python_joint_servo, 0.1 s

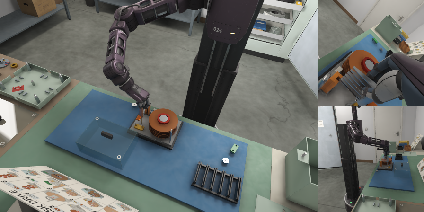R joints 58 58 -76 81 119 -65 -86, 456 -229 145, 0 8 -100, -5 100 8, 4, tips 13 31 104, 20 48 105, 5 47 105, -9 35 47, -18 35 43. Torso joints 827. Base. Camera 985 29 799, -63 -22 -74, -38 92 5
arm.servo_j([1.005, 1.009, -1.318, 1.410, 2.072, -1.136, -1.498])
arm.gripper.move(0.004)
arm.move_thumb(0.013, 0.031, 0.104)
arm.move_index(0.020, 0.048, 0.105)
arm.move_middle(0.005, 0.047, 0.105)
arm.move_ring(-0.009, 0.035, 0.047)
arm.move_little(-0.018, 0.035, 0.043)
torso.move(0.827)
base.move(0.000, 0.000, 0.000)

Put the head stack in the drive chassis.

arm.servo_j([0.992, 1.018, -1.319, 1.428, 2.068, -1.121, -1.496])
arm.gripper.move(0.000)
arm.move_thumb(0.014, 0.042, 0.100)
arm.move_index(0.019, 0.043, 0.103)
arm.move_middle(0.005, 0.041, 0.102)
